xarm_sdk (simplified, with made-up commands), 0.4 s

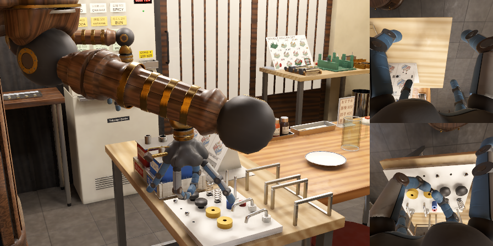R 446 -161 73, 5 -5 -100, 77 64 0, 9, tips 0 -15 163, 132 0 169, 0 14 163, -133 0 168. L 498 570 194, 1 -1 -100, -70 71 -1, 176, tips 0 98 179, 97 0 179, 0 -98 179, -98 0 179. Base. Camera -26 -1191 639, 39 87 -29, 91 -42 -2
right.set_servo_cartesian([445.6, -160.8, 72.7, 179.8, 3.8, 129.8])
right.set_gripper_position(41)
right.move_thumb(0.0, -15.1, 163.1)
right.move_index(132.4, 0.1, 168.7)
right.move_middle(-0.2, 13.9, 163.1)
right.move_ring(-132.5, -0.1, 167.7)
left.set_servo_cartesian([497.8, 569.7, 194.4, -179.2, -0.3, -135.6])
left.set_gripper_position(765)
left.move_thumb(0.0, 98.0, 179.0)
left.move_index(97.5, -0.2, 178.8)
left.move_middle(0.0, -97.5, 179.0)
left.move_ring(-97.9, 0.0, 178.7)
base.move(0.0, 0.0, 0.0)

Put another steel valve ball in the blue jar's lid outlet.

right.set_servo_cartesian([451.4, -73.1, 124.5, 180.2, 2.3, 129.8])
right.set_gripper_position(0)
right.move_thumb(0.0, -12.8, 161.7)
right.move_index(137.9, 0.0, 163.7)
right.move_middle(-0.2, 10.2, 161.0)
right.move_ring(-132.0, -0.1, 168.5)
left.set_servo_cartesian([498.0, 570.2, 194.1, -179.1, -0.4, -135.6])
left.set_gripper_position(766)
left.move_thumb(0.0, 98.3, 179.2)
left.move_index(97.5, -0.1, 178.8)
left.move_middle(0.8, -98.4, 179.4)
left.move_ring(-98.1, 0.7, 178.6)
